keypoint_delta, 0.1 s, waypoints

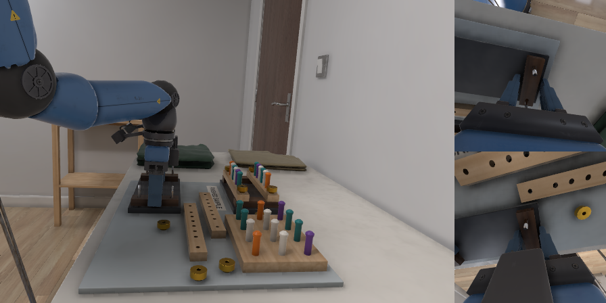R -146 247 716, -2 100 0, 15 0 -99, 38. L -176 248 915, 0 100 0, -16 0 99, 42. Base. Camera 1067, 1 18 98, 100 -7 0

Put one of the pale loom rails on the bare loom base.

R501486500498500505499501496 L499488500501500501500500501 B500499500
